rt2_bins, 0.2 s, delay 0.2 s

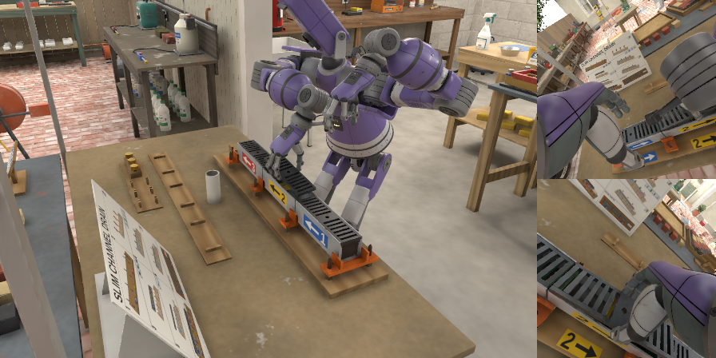R 520 174 143, -16 -4 -99, 93 -34 -14, 54, tips 15 11 124, 24 80 126, 6 80 125, -10 43 56. L 479 322 318, 0 1 -100, -99 17 0, 71, tips 15 -4 125, 24 -90 125, 6 -90 126, -10 -40 66. Base. Camera 1377 929 728, -63 -62 -47, -70 72 0

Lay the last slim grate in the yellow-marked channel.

0 130 127 123 128 128 128 150 128 128 128 128 128 128 128 128 128 128 128 128 128 128 128 128 128 128 65 128 128 128 128 128 128 128 128 128 128 128 128 128 128 128
